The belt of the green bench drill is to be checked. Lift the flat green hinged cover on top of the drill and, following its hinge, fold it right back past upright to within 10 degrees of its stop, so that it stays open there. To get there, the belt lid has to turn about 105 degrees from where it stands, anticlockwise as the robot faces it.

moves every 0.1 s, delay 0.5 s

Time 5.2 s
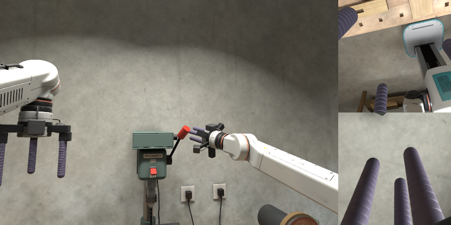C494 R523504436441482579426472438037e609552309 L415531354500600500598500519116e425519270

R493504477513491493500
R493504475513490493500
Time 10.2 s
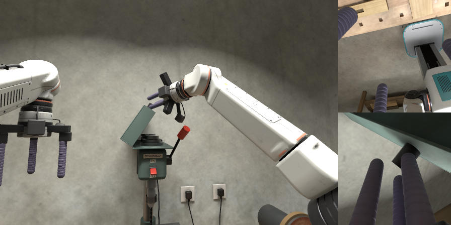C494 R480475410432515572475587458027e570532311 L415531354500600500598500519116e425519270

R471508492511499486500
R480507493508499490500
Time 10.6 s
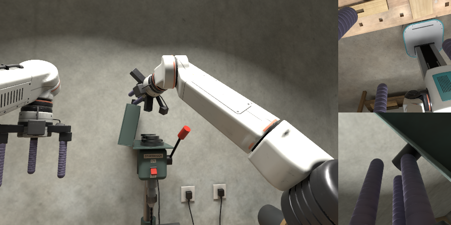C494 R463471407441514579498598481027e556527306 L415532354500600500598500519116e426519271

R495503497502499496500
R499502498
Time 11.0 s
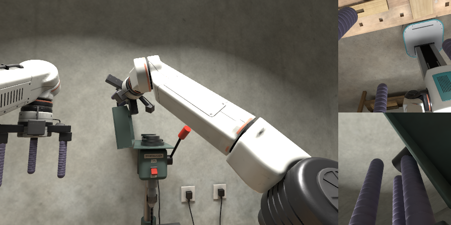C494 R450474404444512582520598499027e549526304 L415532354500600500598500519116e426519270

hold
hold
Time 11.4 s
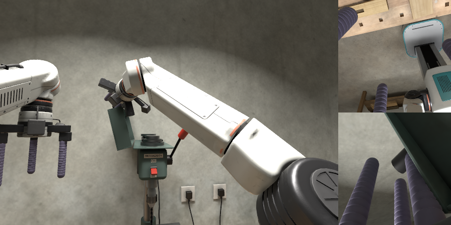C494 R447475403443512582526597503039e547526304 L415532354500600500598500519116e426519270

hold
R503500498
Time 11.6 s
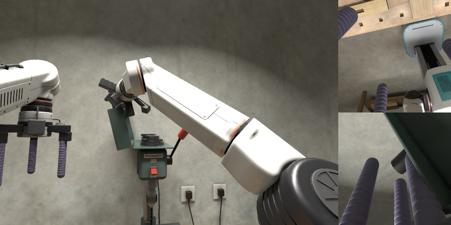C494 R447475403443512581525597503039e547526304 L415531354500600500598500519116e425519270

R504500498
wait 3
R502492493502500501500
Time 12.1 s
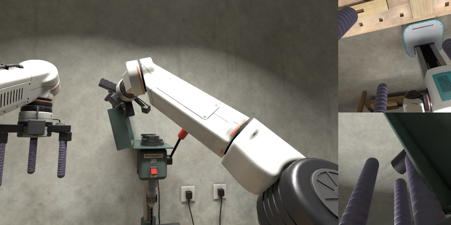C494 R447475403443512581525597503039e547526304 L415532354500600500598500519116e426519270

R505483488504500502511
R511474484505502503500
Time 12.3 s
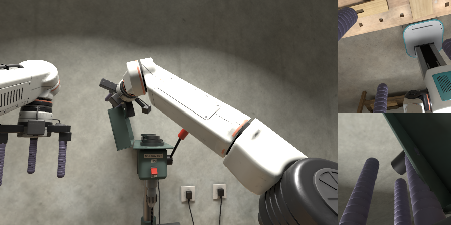C494 R448476403443512581525597503039e548526304 L415532354500600500598500519116e426519270

R518469484506504504540
R529468487506509504540
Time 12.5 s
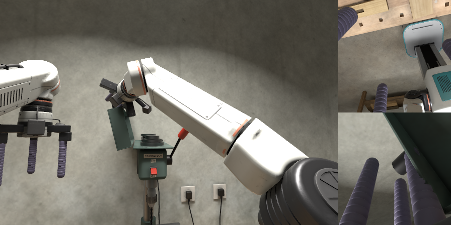C494 R448476403443512581525597503039e548526304 L415531354500600500598500519116e425519270

R539470492505513503540
R542475497503515502536
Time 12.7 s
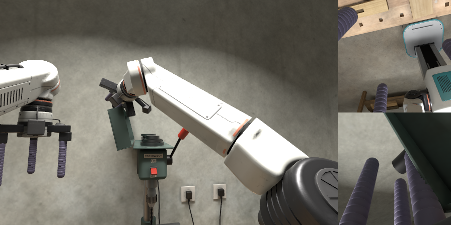C494 R448475403443512581525597503039e549526304 L415532354500600500598500519116e426519270

R542480502502515501500
R533486502501513500500
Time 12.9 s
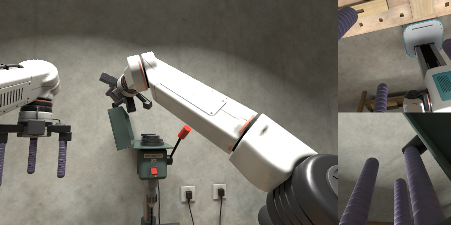C494 R449471400443508582523597506039e551524302 L415532354500600500598500519116e426519270

R524491502501510500500
R512495500
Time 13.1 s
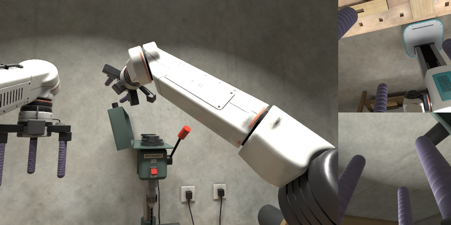C494 R456462397449501586520597511080e553521299 L415531354500600500598500519116e425519270

hold
R502499498
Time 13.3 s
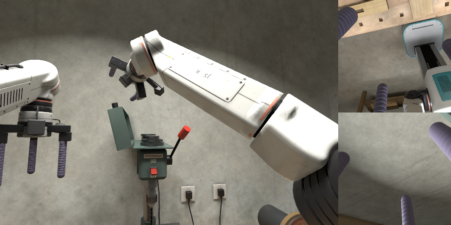C494 R465457396459498591520597511116e555518295 L415531354500600500598500519116e425519271

hold
hold
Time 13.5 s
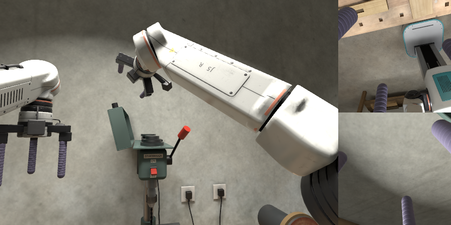C494 R471454397466497594521597510116e555517293 L415531354500600500598500519116e425519271

hold
hold
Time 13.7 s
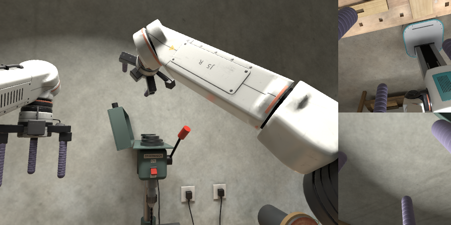C494 R475453398472497596521597509116e555516292 L415532354500600500598500519116e425519271

hold
hold
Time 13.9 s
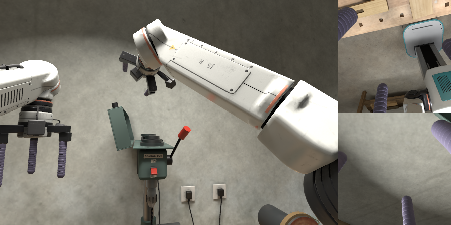C494 R475452398472497596521597509116e555516291 L415532354500600500598500519116e425519271

hold
hold
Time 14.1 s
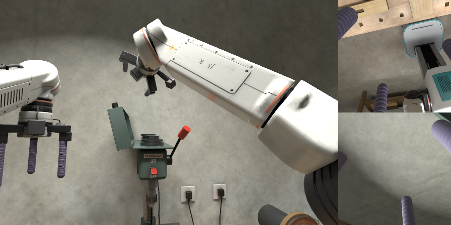C494 R475452397472497596521597509116e555516291 L415532354500600500598500519116e425519270

hold
hold
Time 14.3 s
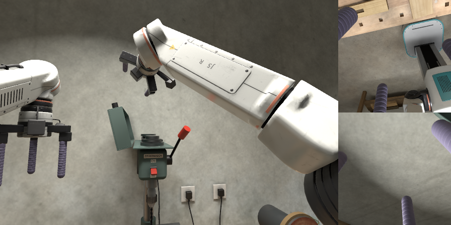C494 R475452397472497596521597509116e555516291 L415532354500600500598500519116e425519271

hold
hold
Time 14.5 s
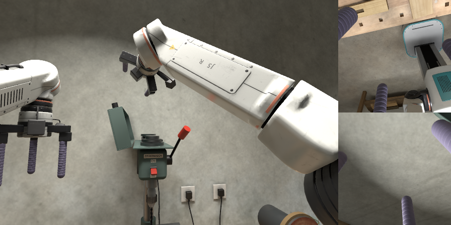C494 R475452397472497596521597509116e555516291 L415532354500600500598500519116e425519270

done
